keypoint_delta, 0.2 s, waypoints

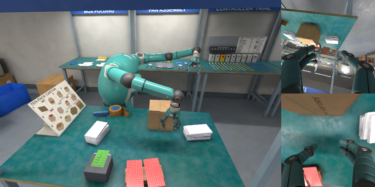R 182 639 751, -10 99 7, 99 10 -1, 57, tips 0 -38 146, 12 36 147, -12 36 147. L 463 439 1235, -24 66 -71, 97 16 -19, 67, tips 0 43 146, 12 -41 146, -12 -41 147. Base. Camera 765, -1 46 89, 100 1 0

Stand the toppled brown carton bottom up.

R496520488498486563507490554t500499500i500501500m500501500 L471538477479497497491479492t500498500i500502500m500502500 B500500500
